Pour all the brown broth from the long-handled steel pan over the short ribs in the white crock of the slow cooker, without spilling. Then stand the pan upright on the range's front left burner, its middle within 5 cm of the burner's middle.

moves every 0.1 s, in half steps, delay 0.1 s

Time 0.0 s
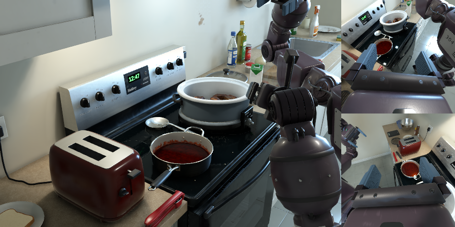C526 R584549559425533443436488576094e612605633 L561586456503529596594532488094e583648377

hold
R498504501499502498500 L498502501501500498500
R494508500501504498500 L496508499503498495500
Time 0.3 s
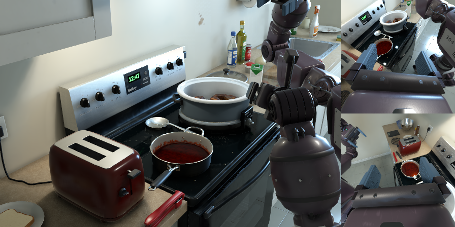C526 R584549559425533443437488576094e612605633 L561586456503529596594532488094e583648377

R485518500502508493500 L489516499503494489500
R476530503505512488497 L481524497505490482500
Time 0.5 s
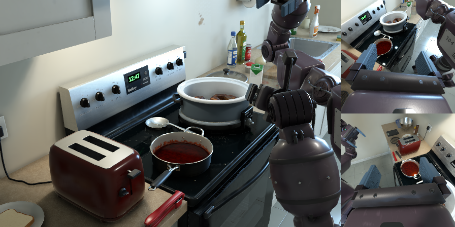C526 R583550559424534444438489578094e613605633 L561587456502528596595529489094e583649377

R468540503506516484500 L474532497508488477500
R464548504505520482494 L470540496511486472495
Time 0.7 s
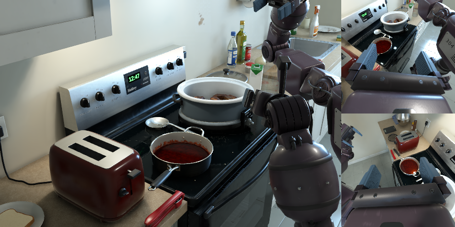C526 R580553559423539449441490580094e613606633 L559590455500526597597522494094e585651376

R462550504507522479500 L467544495512484468500
R462552504507524479495 L467544495512482468497
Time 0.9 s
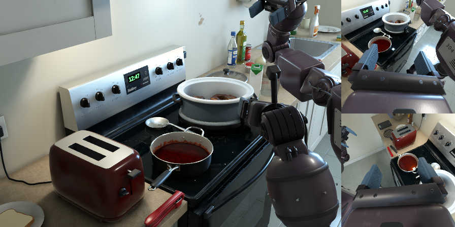C526 R576559560423545455447493584088e613606633 L555594455498522598599512500089e587656375

R461552503507524479500 L468544497510482468500
R460552505507524479495 L468544497510484468496
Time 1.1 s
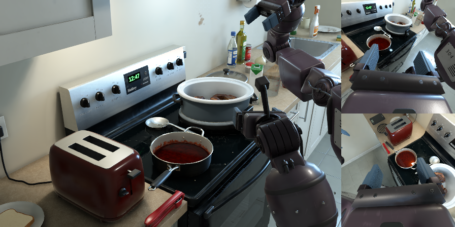C526 R572564560423552463454495589083e614605634 L552599454494518598600500506086e590660375

R460554505507522479500 L465544495512484470500
R462554504507522479493 L465546495512484470496
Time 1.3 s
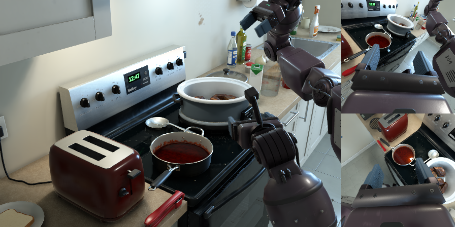C526 R567569561424558471461496592078e615604634 L548604454490516598599488512082e593663374

R462554504509522479500 L466546497510484468500e522534506
R462552504509522479494 L466544497510484468495
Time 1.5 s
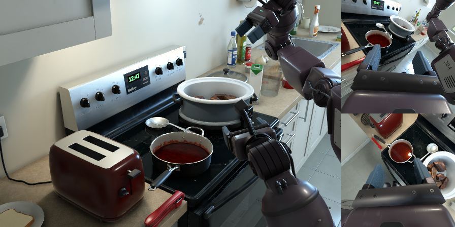C526 R563575561427565478469496595071e616603634 L545609454486513598596476517078e596667374

R462554506507524479500 L466546497512482468500
R464556506507524479492 L464548498512482468494
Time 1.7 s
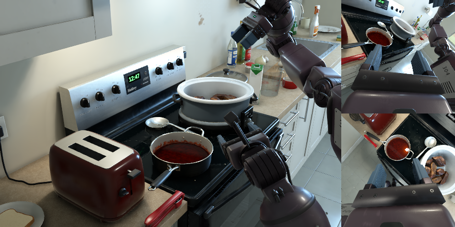C526 R559581562431571486476496597065e617599633 L541613453482511598591464521073e598671375

R464556506507522481500 L464548498512484468500
R464556506507522481493 L464546498510484470495
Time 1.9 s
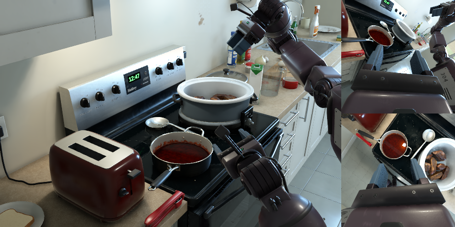C526 R555587562436576494484495599057e618596632 L537618453477509597584452525067e600674375

R464558506507524479500 L465548500510484470500
R464558506507524479493 L463550500510484468495
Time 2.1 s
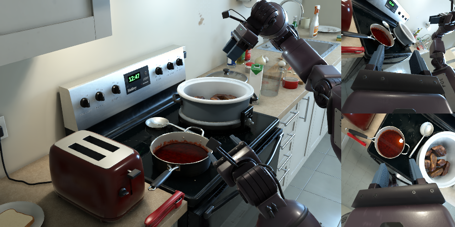C526 R551593563441581501492493599050e618591631 L533623453472509596577442528062e602676376

R462560506507522479500 L461550501512484468500
R463562508505522482493 L461550503512482468495
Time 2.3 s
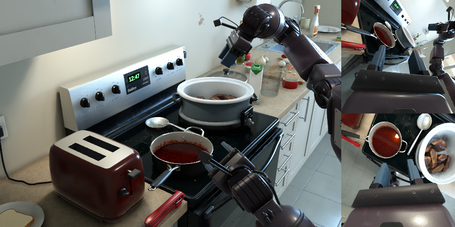C526 R547599563448585508500491600043e619585629 L529629453468509594568433529057e604678376

R465564508505522482500 L461550503510482468500
R467564507507522479495e480432452 L459550503510484468496e505518517
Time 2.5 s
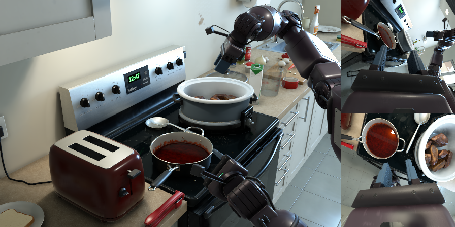C526 R543606564455588513508489599036e619578625 L525634453462509592557424530052e605680377

R465568508507522479500 L458554506512484468500
R463574508507522479500 L455556510512482468500
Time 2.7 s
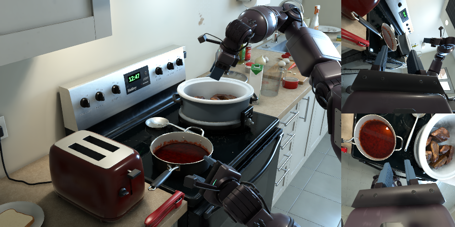C526 R540613565464591519515485598031e617570620 L521639454459510590546417530048e605681379

R463578510507522481500 L454558513510482470500
R466584512507522481500 L451558518510484470500
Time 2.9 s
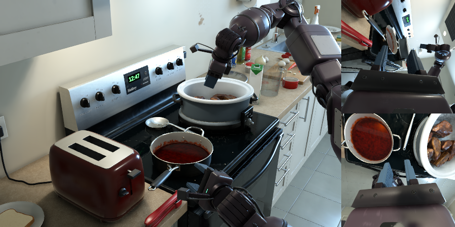C526 R536621566473593524522482596031e613564614 L516645455454511588534411529048e605683381

R467592515505522482500 L448562523510484470500
R467598517505520482497 L446560530510486470500
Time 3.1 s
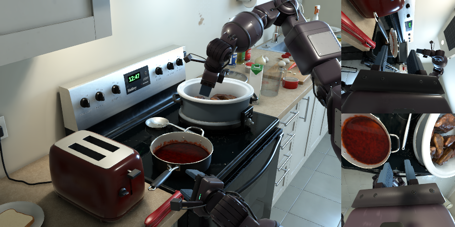C526 R532630567482594528528478593031e607560607 L511652457450513586522406527048e604684384

R472600518504516484497e432524465 L450558535508488475500
R478596519503512489497e440550494 L453550538505490482500
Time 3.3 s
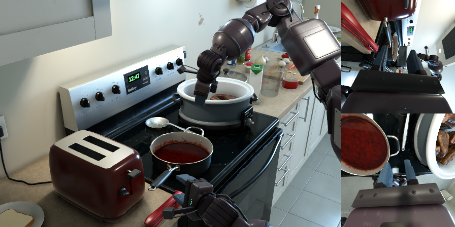C526 R529641569490595531533474591031e599559600 L505658461448516584511404525048e603685388

R487586520502508493497e453560511 L459540540503492489500
R492568517501504498497e471550516 L468530536502496493500
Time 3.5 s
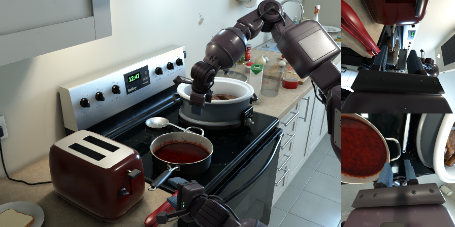C526 R527651571495594532536471589028e592564599 L501664465446517582504403523048e600685393

R497548511500502500500e482532509 L478520525
R498530507 L486512516500498500500
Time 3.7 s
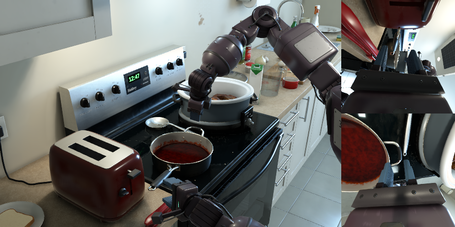C526 R526657573497594533537471588028e589569600 L497666468446518582502403522048e598686396

R499516504 L494504510500498500500
L499504504
